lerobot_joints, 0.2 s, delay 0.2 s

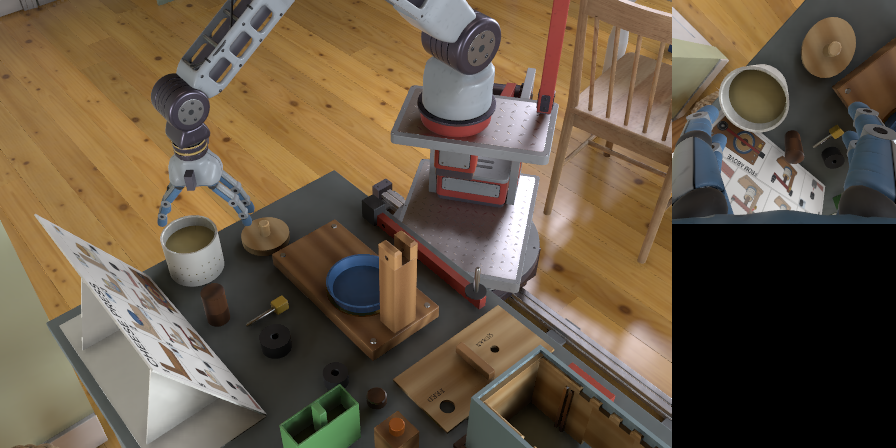R joints 36 40 85 0 55 -141, 798 -376 149, 0 0 -100, -26 97 0, 126, tips 19 -80 143, 18 79 144, -18 79 143, -18 -80 143. Torso joints 404. Base. Camera 1705 223 1087, -69 -26 -68, -30 95 -5
{"j1.pos": 36.3, "j2.pos": 40.2, "j3.pos": 84.5, "j4.pos": 0.3, "j5.pos": 55.1, "j6.pos": -141.4, "grip.pos": 100, "thumb_x.pos": 18.9, "thumb_y.pos": -80.1, "thumb_z.pos": 143.4, "index_x.pos": 18.4, "index_y.pos": 79.2, "index_z.pos": 143.9, "middle_x.pos": -18.4, "middle_y.pos": 79.2, "middle_z.pos": 143.1, "ring_x.pos": -18.4, "ring_y.pos": -79.7, "ring_z.pos": 143.3, "t1.pos": 404.3, "forward.pos": 0.0, "left.pos": 0.0, "turn_left.pos": 0.0}

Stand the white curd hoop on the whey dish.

{"j1.pos": 39.5, "j2.pos": 45.3, "j3.pos": 78.5, "j4.pos": 0.1, "j5.pos": 55.8, "j6.pos": -144.4, "grip.pos": 100, "thumb_x.pos": 18.9, "thumb_y.pos": -80.2, "thumb_z.pos": 143.1, "index_x.pos": 18.4, "index_y.pos": 79.2, "index_z.pos": 144.0, "middle_x.pos": -18.4, "middle_y.pos": 79.9, "middle_z.pos": 143.6, "ring_x.pos": -18.4, "ring_y.pos": -79.8, "ring_z.pos": 143.3, "t1.pos": 404.2, "forward.pos": 0.0, "left.pos": 0.1, "turn_left.pos": 0.0}
